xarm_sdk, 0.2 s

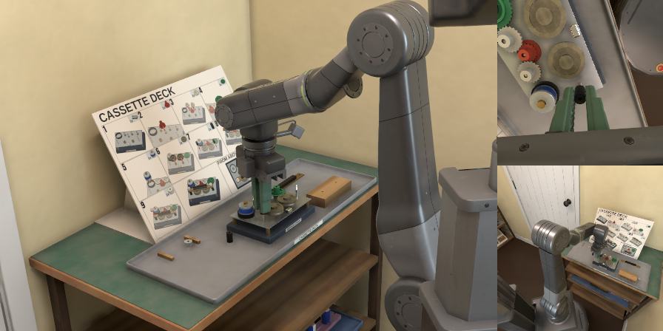R 398 247 879, 0 -1 -100, -87 -50 1, 12. Base. Camera -882 353 1531, 91 -6 -40, -8 -100 -4
arm.set_servo_cartesian([397.8, 246.7, 879.3, 179.7, -0.4, -60.1])
arm.set_gripper_position(92)
base.move(0.0, 0.0, 0.0)

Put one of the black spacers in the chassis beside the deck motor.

arm.set_servo_cartesian([397.1, 246.4, 878.9, 179.6, -0.4, -37.1])
arm.set_gripper_position(54)
base.move(-0.1, 0.0, 0.0)
